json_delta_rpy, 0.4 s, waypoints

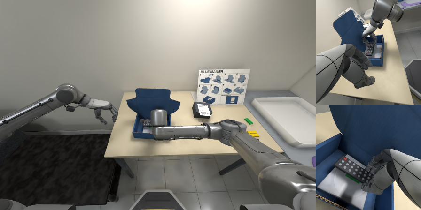R 558 7 64, 0 0 -100, 100 -5 0, 37, tips 14 24 134, 24 76 135, 6 77 135, -12 77 131. L 495 275 179, -23 -12 -96, -46 89 0, 29, tips 15 -28 134, 25 -73 135, 7 -73 135, -11 -74 132. Base. Head 0 45. Camera 137 2 666, 70 0 -71, 0 -100 0

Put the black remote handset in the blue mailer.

{"right": {"position": {"x": 0.9, "y": 0.1, "z": -30.1}, "rotation": {"roll": 0.2, "pitch": -0.3, "yaw": 0.0}, "grip": 0.21, "thumb": {"thumb_x": -2.0, "thumb_y": 17.0, "thumb_z": -4.0}, "index": {"index_x": 0.0, "index_y": -9.0, "index_z": -2.0}, "middle": {"middle_x": 0.0, "middle_y": -5.0, "middle_z": -2.0}, "ring": {"ring_x": 0.1, "ring_y": -2.7, "ring_z": -0.6}}, "left": {"position": {"x": 0.0, "y": 0.4, "z": -0.3}, "rotation": {"roll": -0.1, "pitch": 0.0, "yaw": 0.0}, "thumb": {"thumb_x": 0.4, "thumb_y": 0.0, "thumb_z": 0.0}, "index": {"index_x": 0.1, "index_y": 0.4, "index_z": 0.0}, "middle": {"middle_x": 0.0, "middle_y": -0.1, "middle_z": 0.1}}, "base": {"forward": 0.0, "left": -0.1, "turn_left": 0.0}}
